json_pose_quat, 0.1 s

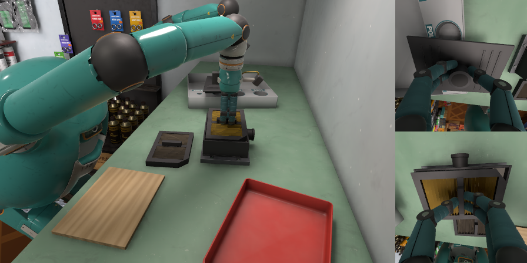R 559 21 92, -1 9 -100, 9 -99 -9, 6, tips 0 -12 145, 12 11 146, -12 11 146. L 527 310 120, 1 0 -100, 9 -100 0, 23, tips 0 20 145, 12 -15 146, -12 -25 146. Base. Camera 587 -649 402, -14 87 -47, 99 17 1
{"right": {"position": [0.559, 0.021, 0.092], "rotation": [0.043, -0.998, -0.047, 0.002], "gripper": 0.006, "thumb": [0.000, -0.012, 0.145], "index": [0.012, 0.011, 0.146], "middle": [-0.012, 0.011, 0.146]}, "left": {"position": [0.527, 0.310, 0.120], "rotation": [0.002, 0.999, 0.044, 0.003], "gripper": 0.023, "thumb": [0.000, 0.020, 0.145], "index": [0.012, -0.015, 0.146], "middle": [-0.012, -0.025, 0.146]}, "base": [0.000, 0.000, 0.000]}

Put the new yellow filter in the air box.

{"right": {"position": [0.559, 0.020, 0.085], "rotation": [0.031, -0.998, -0.047, 0.000], "gripper": 0.000, "thumb": [0.000, 0.011, 0.133], "index": [0.012, -0.005, 0.139], "middle": [-0.012, -0.007, 0.138]}, "left": {"gripper": 0.008, "thumb": [0.000, 0.005, 0.139], "middle": [-0.012, -0.001, 0.137]}}
